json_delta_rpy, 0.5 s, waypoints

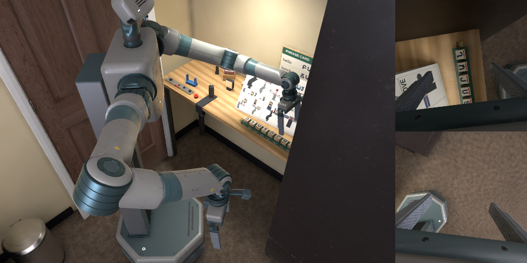R 356 -507 285, 8 -2 -100, -26 -96 0, 128. L 733 118 150, 13 -12 -98, -71 -70 -1, 128. Base. Camera 316 -1027 1249, -3 71 -70, 100 0 -4

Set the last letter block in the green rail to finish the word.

{"right": {"position": {"x": 0.2, "y": -0.2, "z": -0.2}}, "left": {"position": {"x": -8.7, "y": 8.7, "z": 32.4}, "rotation": {"roll": -0.1, "pitch": 0.6, "yaw": -0.1}}}
